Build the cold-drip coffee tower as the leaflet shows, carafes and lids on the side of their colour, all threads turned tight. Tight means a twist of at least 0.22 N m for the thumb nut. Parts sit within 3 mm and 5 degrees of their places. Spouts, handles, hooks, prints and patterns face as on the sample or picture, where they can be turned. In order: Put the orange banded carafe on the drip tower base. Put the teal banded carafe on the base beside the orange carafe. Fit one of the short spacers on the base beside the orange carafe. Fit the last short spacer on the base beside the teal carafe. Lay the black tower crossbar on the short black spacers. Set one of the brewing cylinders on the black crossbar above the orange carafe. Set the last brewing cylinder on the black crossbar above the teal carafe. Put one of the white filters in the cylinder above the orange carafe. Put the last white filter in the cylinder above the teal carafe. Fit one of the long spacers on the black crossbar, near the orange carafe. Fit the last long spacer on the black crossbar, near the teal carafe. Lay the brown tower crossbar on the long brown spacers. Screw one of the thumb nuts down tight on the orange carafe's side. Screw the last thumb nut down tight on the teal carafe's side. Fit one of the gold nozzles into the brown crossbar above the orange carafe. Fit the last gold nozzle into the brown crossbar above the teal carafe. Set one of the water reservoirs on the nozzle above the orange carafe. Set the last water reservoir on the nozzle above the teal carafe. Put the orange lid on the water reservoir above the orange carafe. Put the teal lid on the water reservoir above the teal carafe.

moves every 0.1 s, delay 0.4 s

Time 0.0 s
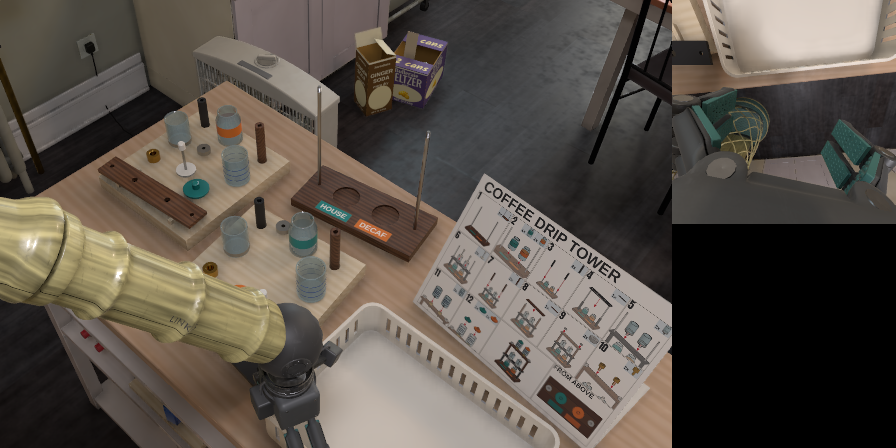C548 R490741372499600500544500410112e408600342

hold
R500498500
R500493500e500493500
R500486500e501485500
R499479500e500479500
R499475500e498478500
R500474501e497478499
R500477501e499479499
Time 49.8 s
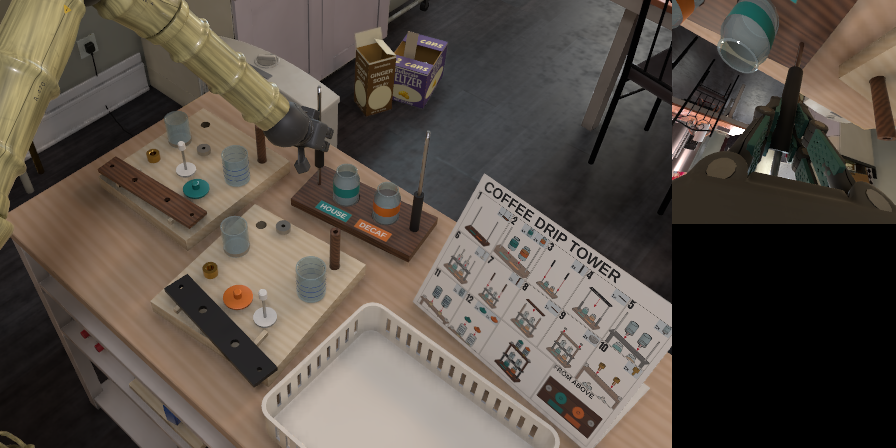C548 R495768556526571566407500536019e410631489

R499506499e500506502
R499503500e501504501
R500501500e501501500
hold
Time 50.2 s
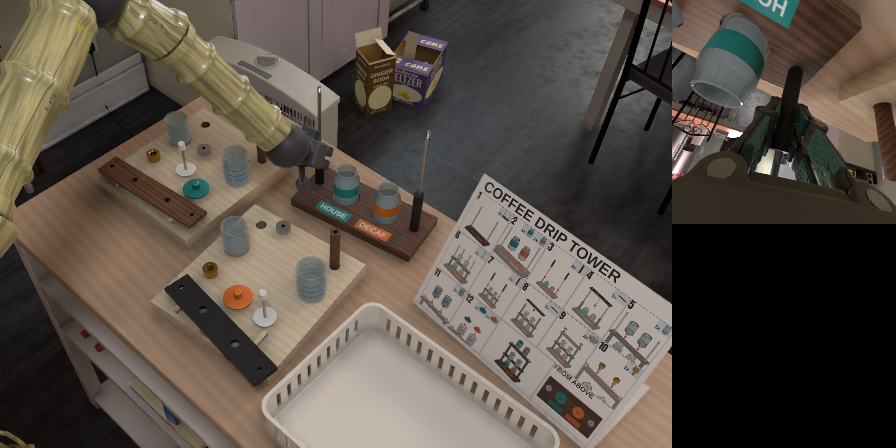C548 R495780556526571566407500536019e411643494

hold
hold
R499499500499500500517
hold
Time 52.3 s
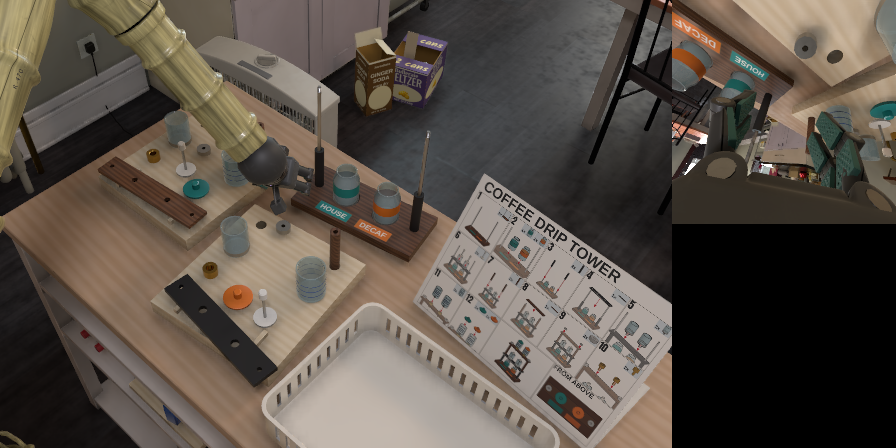C548 R477767521509581558401501514078e403621486

R473502441482474495500e497482488
R477502440483475494500e495484490
R481503438484476493500e502484489
R485509441488480493500e510492492
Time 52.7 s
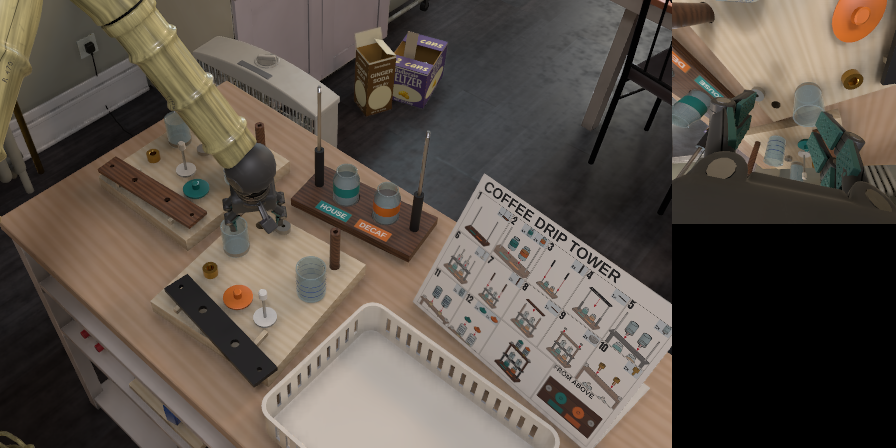C548 R463767495493593535403501477078e402612481

R487517446491485494500
R491528460494492497500
R494534474497496499500
R497530487
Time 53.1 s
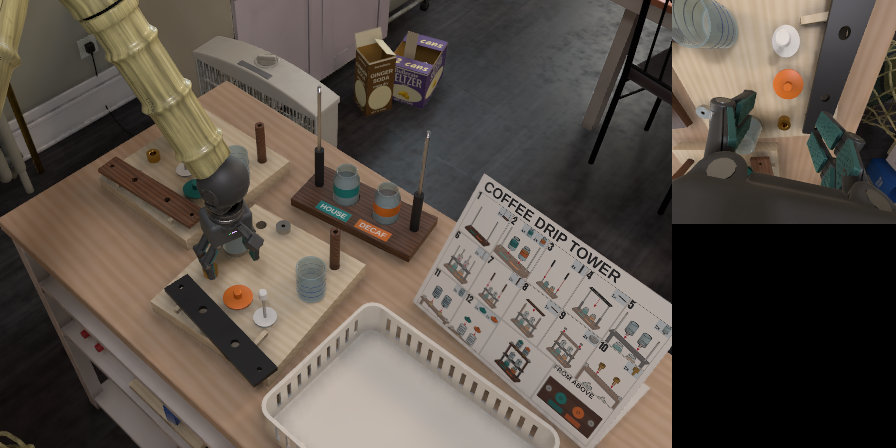C548 R453768469494599510418501443078e402605475

R498522494
R499512498
R499505499
hold
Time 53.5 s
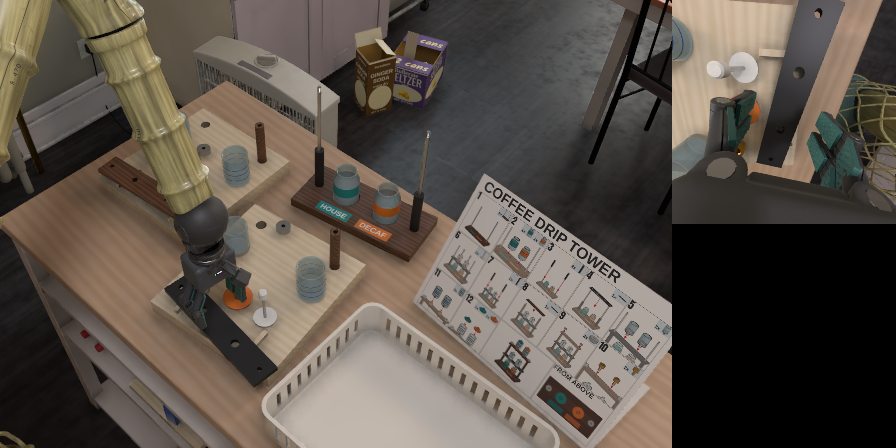C548 R450779451499600501427501432078e409612479

hold
hold
R500503500
R500507501
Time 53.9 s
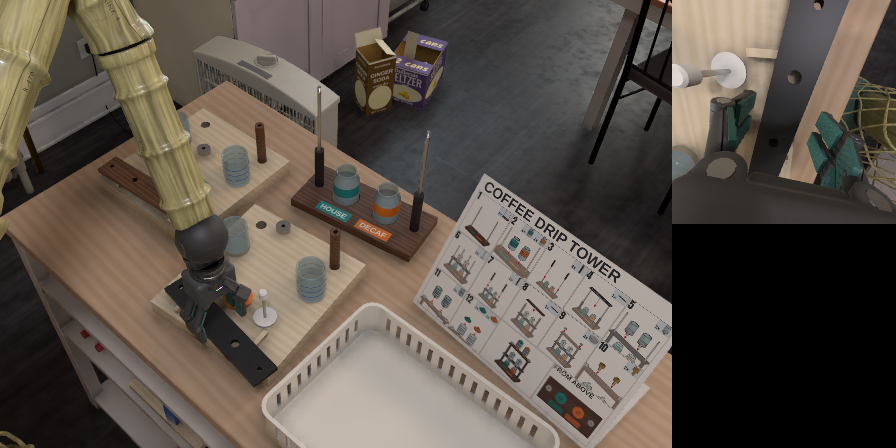C548 R449786450500600501427500431078e410620484

R500511501
R500513500
R500511500
R500506501500500500463
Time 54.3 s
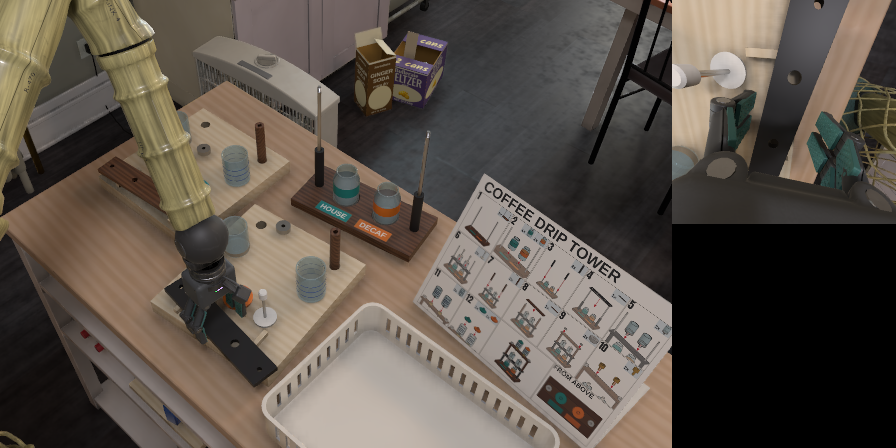C548 R450786450500600501427500431078e410621484

R499501500
hold
hold
hold
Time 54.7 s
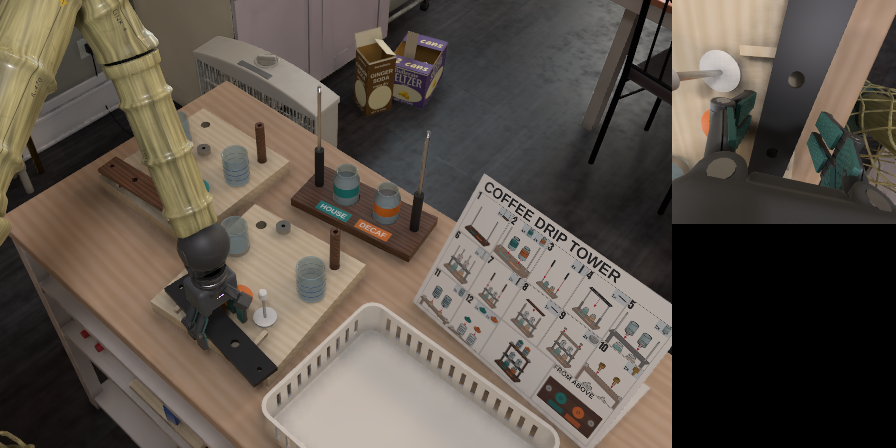C548 R450791450500600501427500432078e410626487

hold
R500499500
R500496500
R500492500
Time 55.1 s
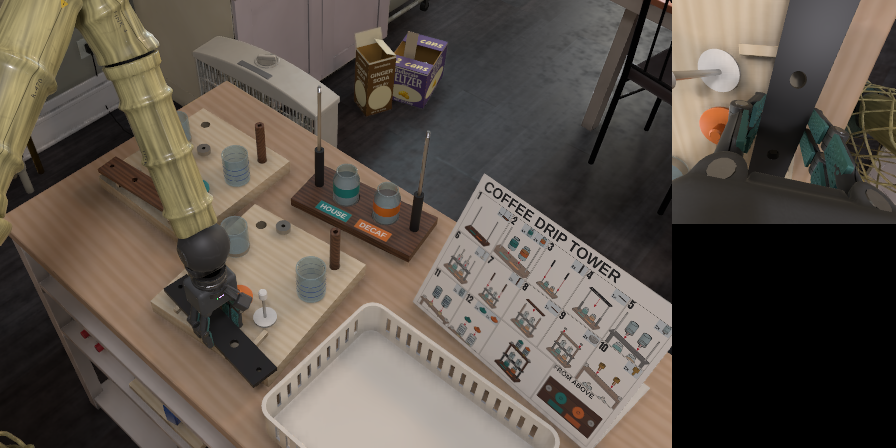C548 R449792450499600501427500431055e411627487

R500483500e496482492
R501472502
R504457505
R508448509e493442463
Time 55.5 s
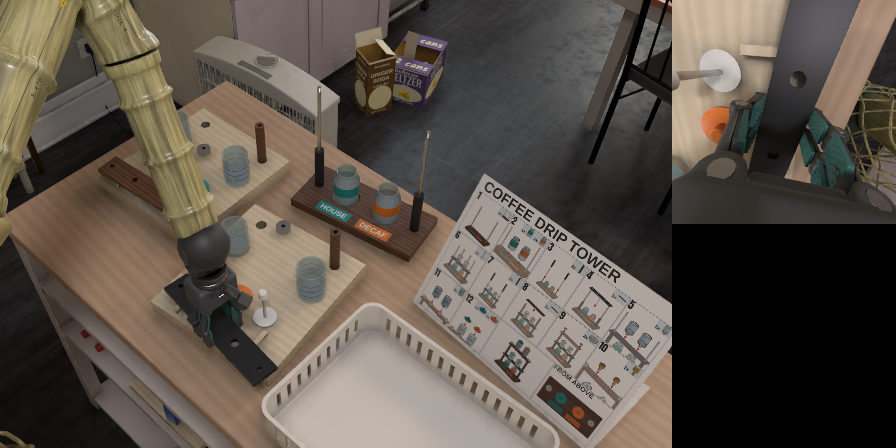C548 R450791450499600501427500431055e411626487

R514446516e475452471
R519448523500499500500e458470486
R524451531500497500500e463479490
R528456536499496499500e475485491
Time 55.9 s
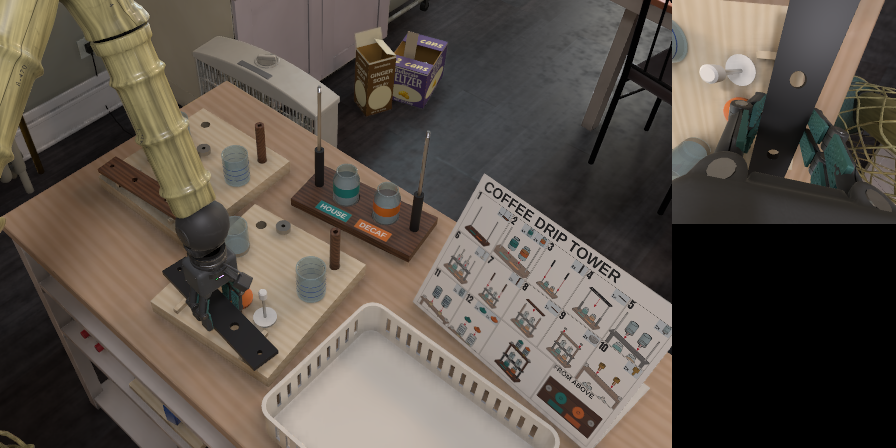C548 R451776452500600501427500432055e410612479

R535462540500496499500e491489491
R537469542500495500500e498497497
R538474545500495500500e501507506
R538478547500495500500e504513511
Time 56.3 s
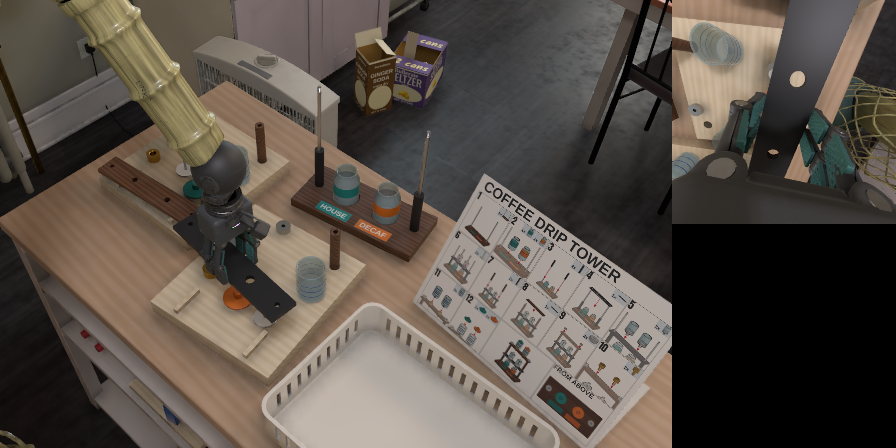C548 R459754463499600501429500429055e397596470

R538479548501495499500e509515511
R539480546501495499500e512515511
R539479546501495500500e517515510
R539480546501495500500e521516509
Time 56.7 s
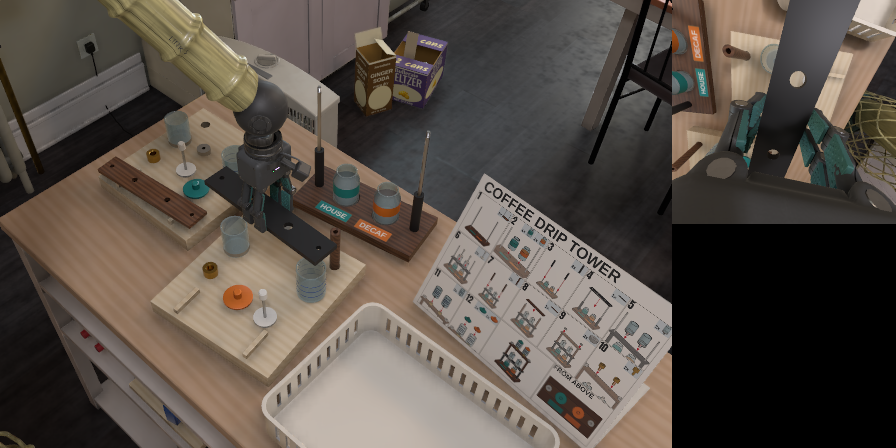C548 R476740482499600499434499425055e393595469

R539480547501495499500
R539480547501495499500
R538480546501496499500
R538481545501496499500
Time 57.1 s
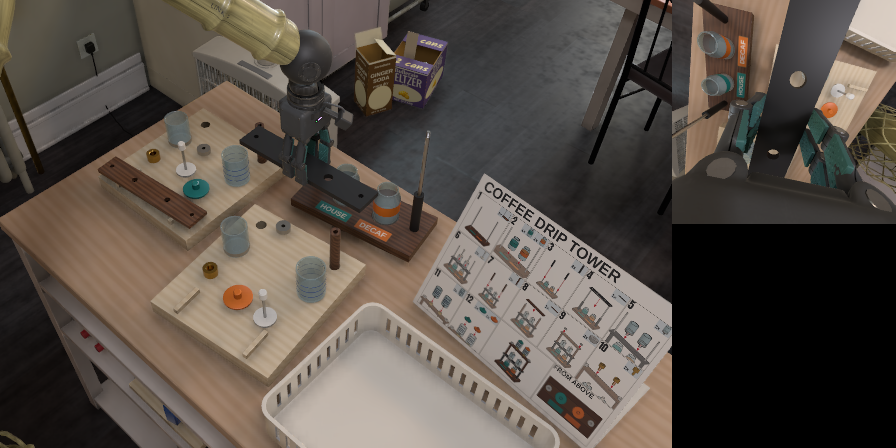C548 R492731502499600499440499420055e398602474

R534485541e529525507
R530491537501499500500e528526506
R521501527e523522505
R513509516
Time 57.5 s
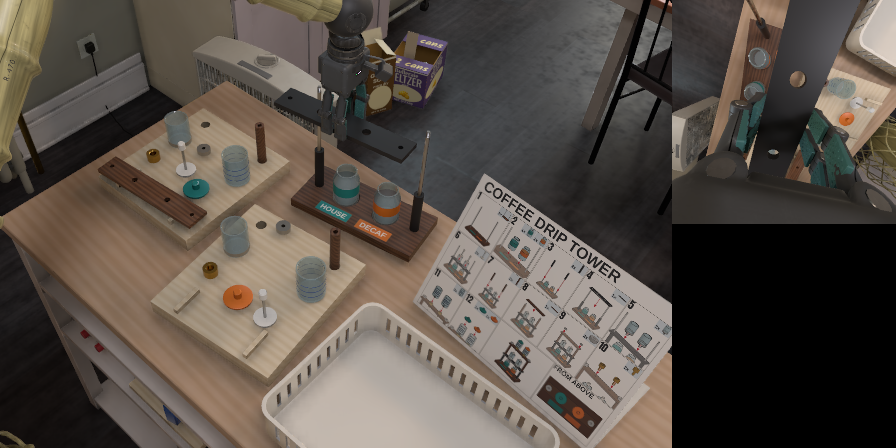C548 R509722523500600499446499416055e410610478

R506512507
R501509502
R499505500
hold
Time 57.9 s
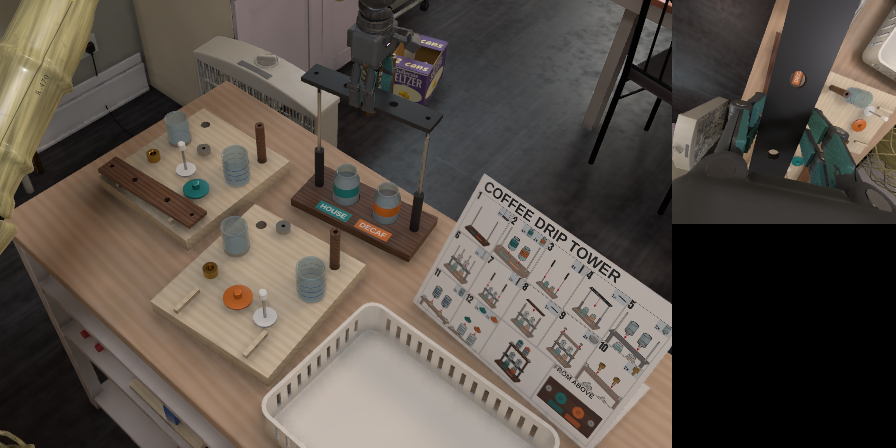C548 R520720537499600499447499415055e422621481

R498501500
R499500500
hold
hold
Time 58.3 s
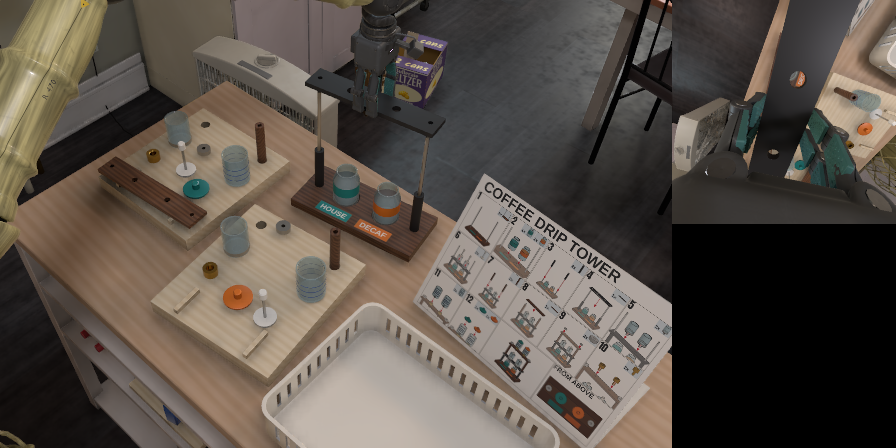C548 R522724538500600500447500415055e424625482

hold
R499501499500499500500
R499503499
R499504500
R499505500
R499505500
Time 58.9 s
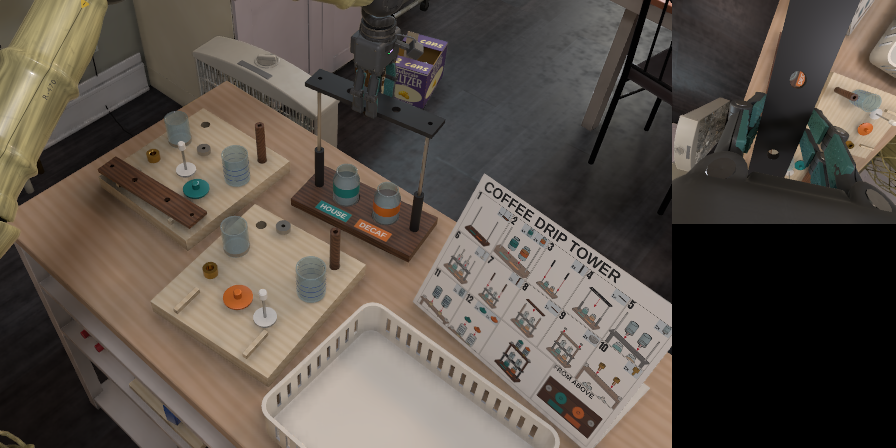C548 R521724538500600500447500415055e424625482

R499504500
R499503500
R500504500
R500504500
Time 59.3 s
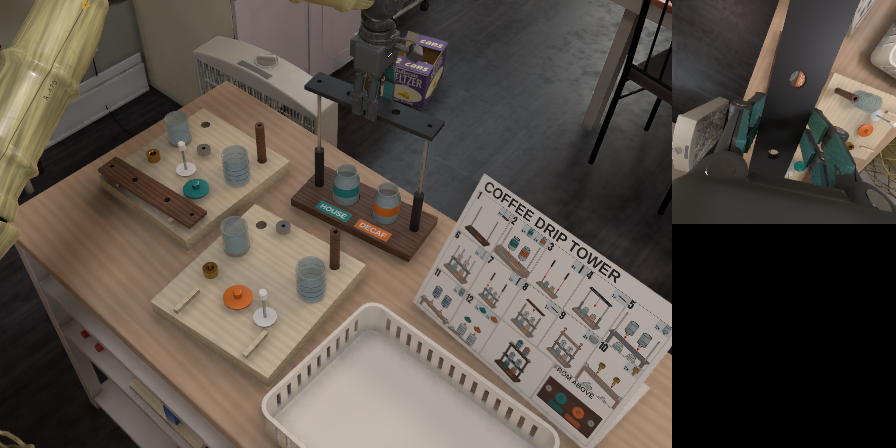C548 R521726538500600500448499415055e424625482

R499504499
R499504499
R499504500
R500498500
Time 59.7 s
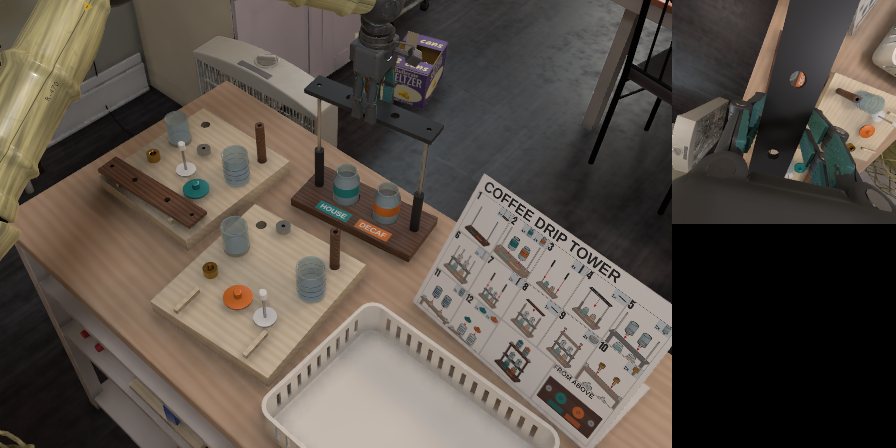C548 R521728538500600500448499415055e425626482

R500498500
hold
hold
hold
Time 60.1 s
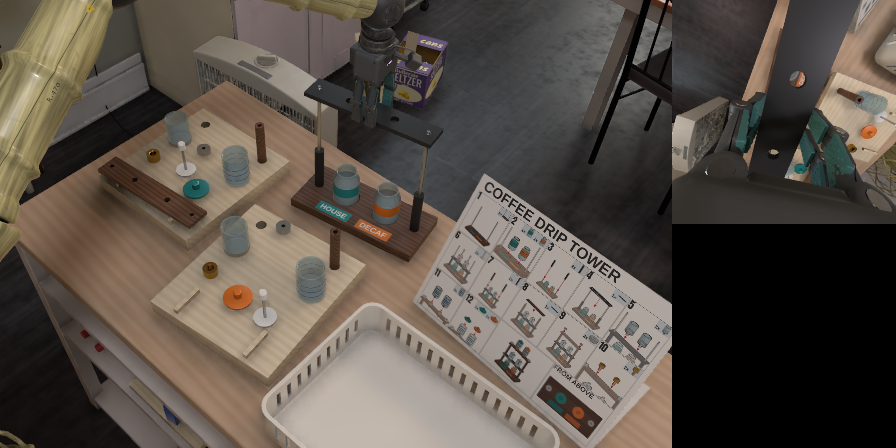C548 R521730538499600500448500415055e426627482

hold
hold
R499496500
R499494500
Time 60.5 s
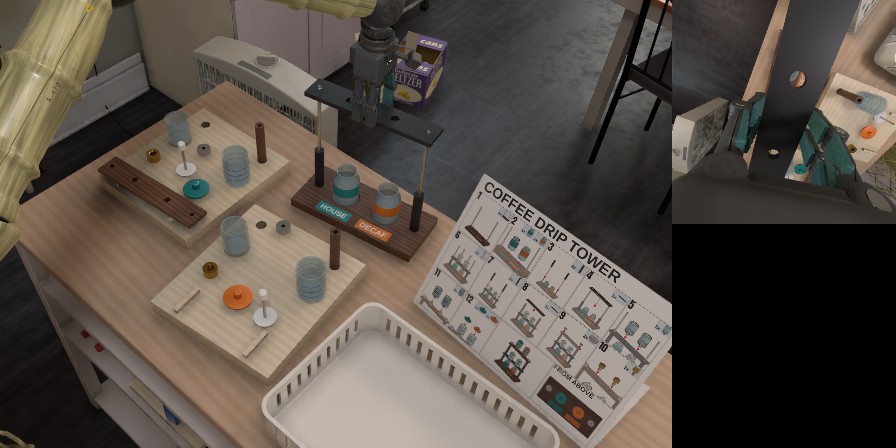C548 R521730538500600500448499415055e425627483

R499496499
R499501499
R499504500
R499505500
R500504500
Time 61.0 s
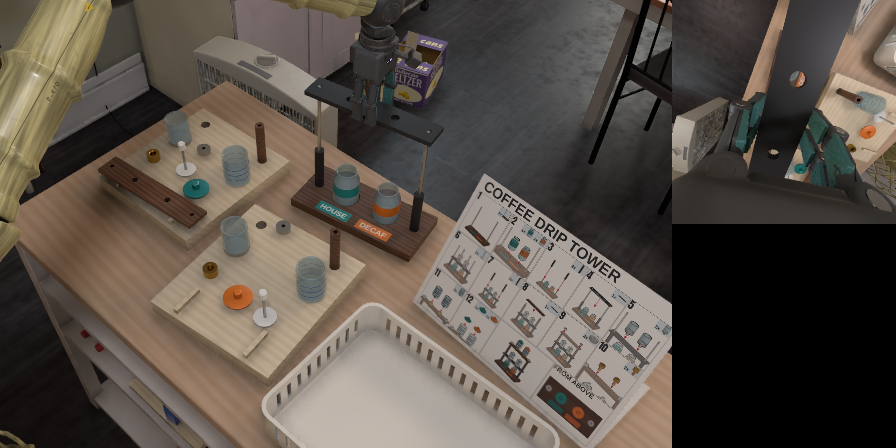C548 R521729538500600500448499415055e425626482

R500498499
hold
hold
hold
